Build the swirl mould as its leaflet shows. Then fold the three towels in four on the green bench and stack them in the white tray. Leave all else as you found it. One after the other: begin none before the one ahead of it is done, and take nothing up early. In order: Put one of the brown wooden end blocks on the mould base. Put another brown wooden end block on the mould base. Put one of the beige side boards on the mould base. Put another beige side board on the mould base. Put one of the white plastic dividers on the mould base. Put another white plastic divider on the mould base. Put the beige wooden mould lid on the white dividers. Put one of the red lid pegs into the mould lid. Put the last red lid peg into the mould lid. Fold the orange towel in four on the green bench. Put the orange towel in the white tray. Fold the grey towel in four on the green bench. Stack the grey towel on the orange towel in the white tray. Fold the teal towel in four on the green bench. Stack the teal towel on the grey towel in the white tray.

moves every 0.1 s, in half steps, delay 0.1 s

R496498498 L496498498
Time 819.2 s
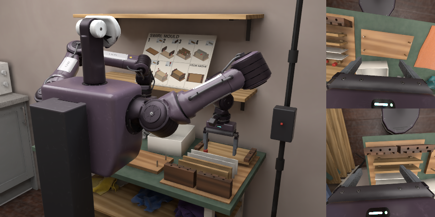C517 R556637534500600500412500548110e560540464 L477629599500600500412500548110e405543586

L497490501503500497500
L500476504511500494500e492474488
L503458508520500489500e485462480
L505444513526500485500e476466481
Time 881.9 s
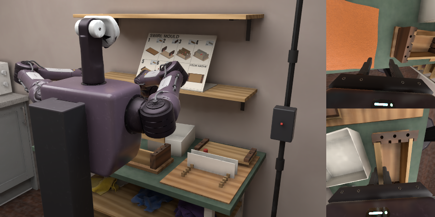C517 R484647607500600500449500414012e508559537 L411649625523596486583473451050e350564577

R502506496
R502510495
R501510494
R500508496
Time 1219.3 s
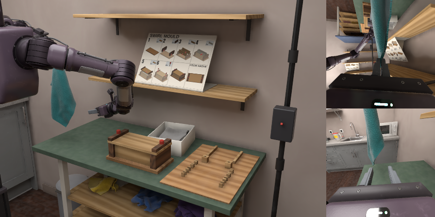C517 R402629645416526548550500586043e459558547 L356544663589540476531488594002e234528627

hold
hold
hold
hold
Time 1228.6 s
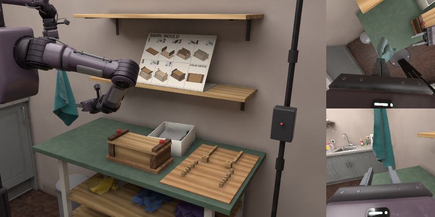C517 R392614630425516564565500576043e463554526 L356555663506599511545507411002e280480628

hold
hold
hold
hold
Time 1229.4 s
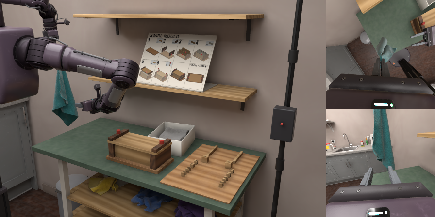C517 R392614630425516564565500576043e463554526 L356555663506599511545507411002e280480628

hold
hold
hold
hold
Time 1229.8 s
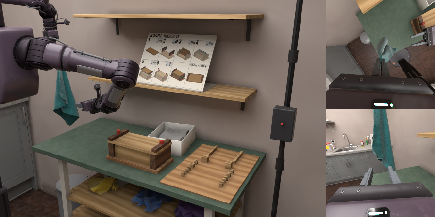C517 R392614630425516564565500576043e463554526 L356555663506599511545507411002e280480628

R492490499500500496500
R487482499501498487500e504482506
R482476501500498480500e506472507
R477474503499496478497
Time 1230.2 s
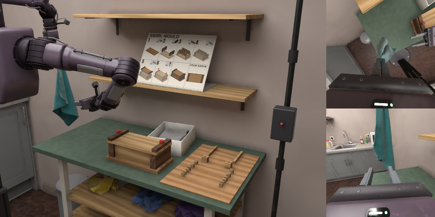C517 R390612630425519564565496576043e464552526 L356555663506599511545507411002e280480628

R475478502500496476500
R474482504500496474500
R475484507500496474500
R474486508500496474496
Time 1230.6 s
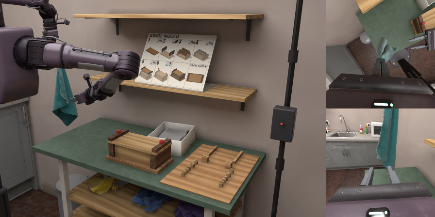C517 R386607631429532562561485578040e465547527 L356555663506599511545507411002e280480628

R474488508500496476500
R474492510498496475500
R472494509499496473500
R473496512500496474496
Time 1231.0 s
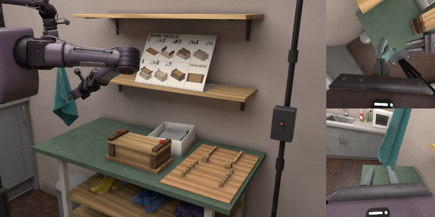C517 R380605633434546560554474580036e465543533 L356555663506599511545507411002e280480628

R473496512500496476500
R473498512500496476500
R469504515500496476500
R470510518500498476500e482482566
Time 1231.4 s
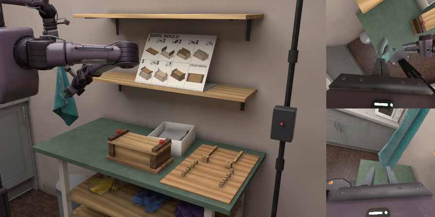C517 R374605637444559558544463582032e463540543 L356555663506599511545507411002e280480628

R475516517500498480500e480484561
R480516515500498485500
R484512511500498489500
R490508507501498492500
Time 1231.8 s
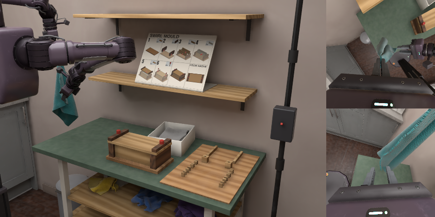C517 R369608641451566557538458582032e459537556 L355555663506599511545507411002e280480628

R496504500500500496500
R499500497
hold
hold
hold
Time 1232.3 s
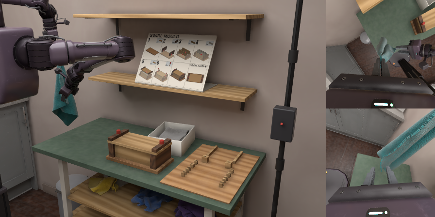C517 R368609642453568556536456582032e457536559 L356555663506599511545507411002e280480628

hold
hold
hold
hold
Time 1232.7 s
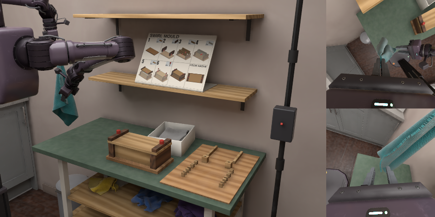C517 R368609642453568556536456582032e457536559 L356555663506599511545507411002e280480628

hold
hold
hold
hold
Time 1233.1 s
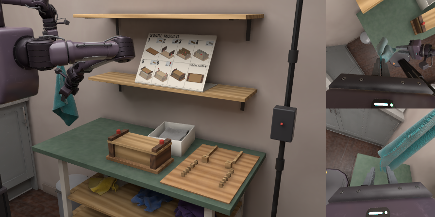C517 R368609642453568556536456582032e457536559 L356555663506599511545507411002e280480628

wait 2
R495504502
R490510507
R487518514
R486520516
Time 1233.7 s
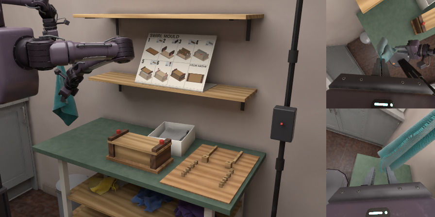C517 R367611643453568556536457582032e457537561 L356555663506599511545507411002e280480628

R486516511501498498500
R491510505
hold
hold
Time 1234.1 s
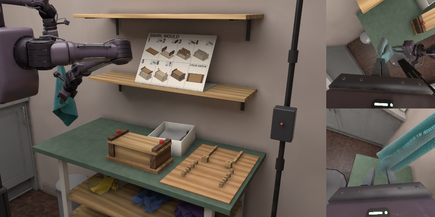C517 R364615646453568556535456583032e454540565 L355555664506599511545507411002e280480628

R501498498500500500488
hold
hold
hold
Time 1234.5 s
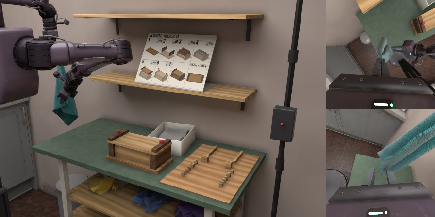C517 R365615646453568556535456583024e454540565 L356555663506599511545507411002e280480628

R499498497500500500490
hold
R499498497500500500490
hold
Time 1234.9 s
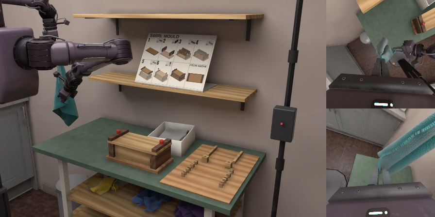C517 R364614646453568556535456583004e454540565 L356555663506599511545507411002e280480628

hold
hold
hold
hold
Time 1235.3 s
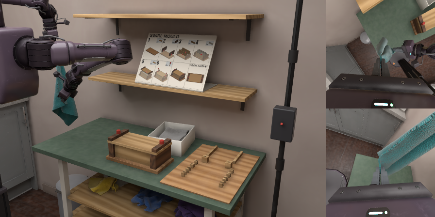C517 R364614646453568556535456583003e454539565 L356555663506599511545507411002e280480628

hold
hold
hold
hold
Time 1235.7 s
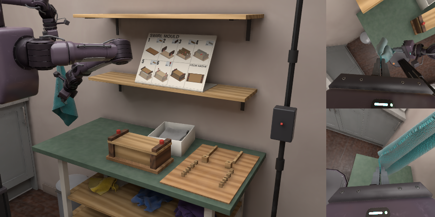C517 R364614646453568556535456583003e454539565 L356555663506599511545507411002e280480628

hold
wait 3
R502500496
hold
R500498496
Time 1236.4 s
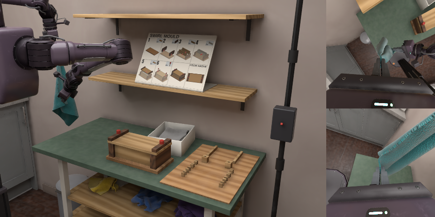C517 R365615646453568556535456583003e454540565 L355555663506599511545507411002e280480628

hold
hold
L499500497500500500500
R504496495498502499500 L499500497498494499500
R510494491496502498500 L498498499495486496500
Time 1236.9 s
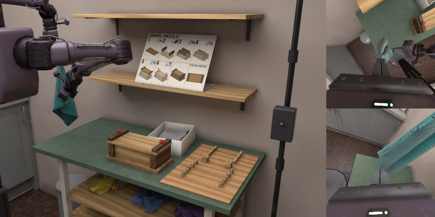C517 R365614646453568556535457583003e454539565 L356555663506599510546507411002e280480628

R515490487495502496500 L496498500494480493500e493506506
R516488483493504495500 L494500499492476492500
R516488483492504494500 L493502497492474492500
R518486484492504494500 L493502497493472490500
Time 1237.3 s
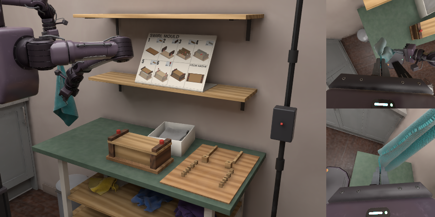C517 R368613644456572554536459584003e455537563 L355555664509599507558501418002e278481629

R519486482491504496500 L493502497493472490500
R521486483491504496500 L493502497491472492500
R519486482492502494500 L491502496491472492500
R518486484492502494500 L492504494492472492500
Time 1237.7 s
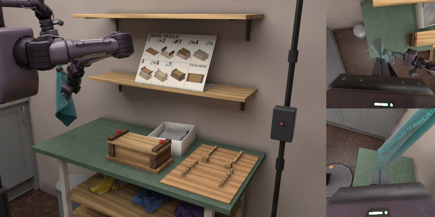C517 R372610640460577551537463585003e456533561 L353556664514599503574492433002e273485631

R518486484492504494500 L491504492492472492500
R519486482492504494500 L491504492493472490500
R517486481491504496500 L489504491491472490500
R519484482491504496500 L489506491491474492500
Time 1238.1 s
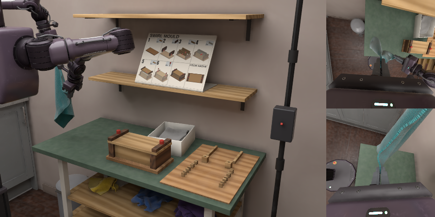C517 R377607637465582546538467587003e457529559 L351558663521598501587482453002e267490633

R519484482492504494500 L491506492490474493500e484512502
R519484482492502494500 L491506490485474494500
R519484482491502496500 L492506488484474493500
R519482482491504496500 L492508488485474495500
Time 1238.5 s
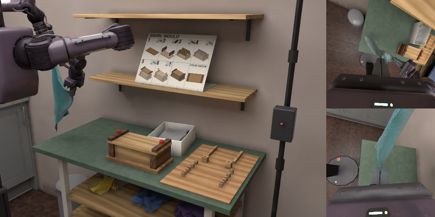C517 R381604634469585542538471588003e457525557 L349559662526596497592474471002e261494633

R520482480492504494500 L490508487485474495500
R521480481492504494500 L491510485485474495500
R519480482491504496500 L492510483485474494500
R519480482492504494500 L492510483485474494500
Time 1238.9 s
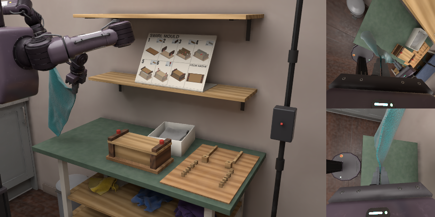C517 R386599630474589537540475588003e458521555 L347562659532594491595468497002e256499634

R518482479492502494500 L494512484484474493500
R517482481491502496500e496478494 L495514482483474495500
R517482481491504496500 L495514482485474495500
R517482481492504494500 L495516482485474494500
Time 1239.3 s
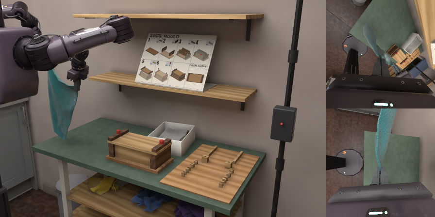C517 R390595626478592532541479589003e457517553 L346565656538591487591465520002e250506634

R515484480492504494500 L496516483483476495500
R512486481492504494500 L496516483482476496500
R512486481493502497500 L496518483482476496500
R511486481493502497500 L495518481480478496500e485518494
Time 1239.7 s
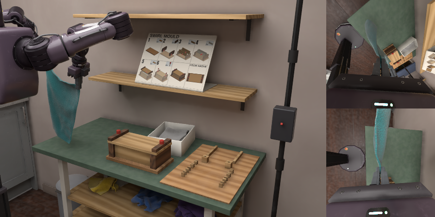C517 R393592623483595527543482589003e456513552 L345568653544588483585465539002e245513633

R511484481493504495500 L496518479477478497500
R509486480493504495500 L497518477479478497500
R510488478493502497500 L497520477479478497500
R510486478493502497500 L498520479479478497500
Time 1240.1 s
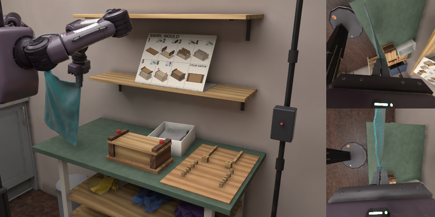C517 R395589619487597522545486588003e456511551 L344574649550583477575472561002e241518632

R507486479491504496500 L499520478477478497500
R507488479492504494500 L499520478477478497500
R507488479493502495500 L497522477479478497500
R505488478493502497500e493480497 L499520478479478497500
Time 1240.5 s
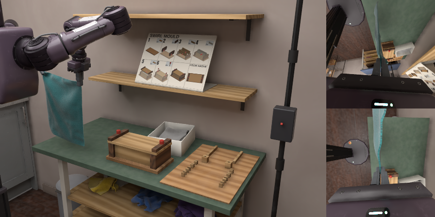C517 R397587615490598517546489588003e455508551 L344578645556578472564481575002e236524629

R504490480493504497500e488472497 L499520478481480498500
R504492482495502498500e487476499 L500516480483482499500
R502494486496502498500e492482499 L500512485487486499500
R502496490496502498500e494486499 L502508490492492499500
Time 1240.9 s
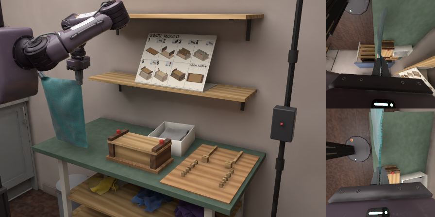C517 R398584611493599513547492588003e453503549 L344583641561573470551492586002e233530626

R501498492 L502504495496496500500
hold
hold
R502498496
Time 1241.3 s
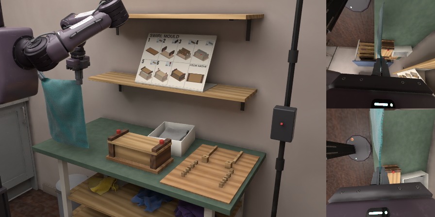C517 R398584610494599511548493587003e452501549 L344584640563572470548495588002e232531625

hold
hold
L500498496
L502498496
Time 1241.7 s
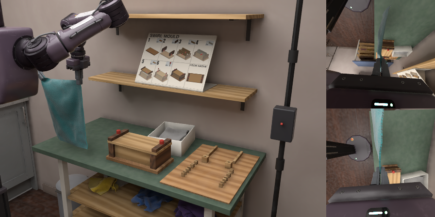C517 R398584610494599511548493587003e452501549 L344584640563572470548495588002e232531625

L502498496
hold
hold
hold
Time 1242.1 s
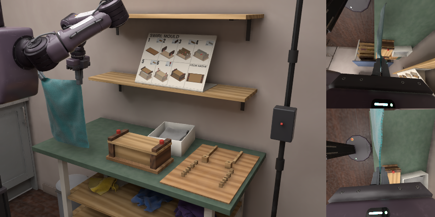C517 R398584610494599511548493587003e452501549 L344584640563572470548495588002e232531625

hold
hold
hold
hold
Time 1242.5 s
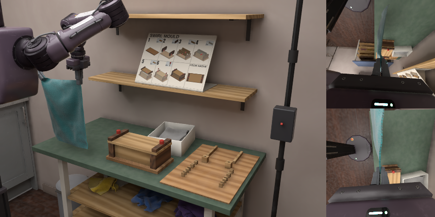C517 R398584610494599511548493587003e452501549 L344584640563572470548495588002e232531625

hold
hold
hold
hold
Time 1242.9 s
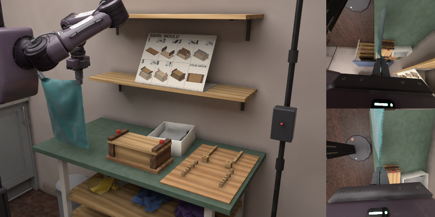C517 R398584610494599511548493587003e452501549 L344584640563572470548495588002e232531625

hold
hold
hold
hold
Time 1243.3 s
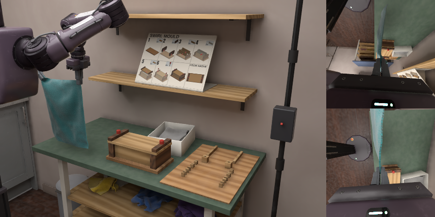C517 R398584610494599511548493587003e452501549 L344584640563572470548495588002e232531625

hold
hold
hold
hold
hold
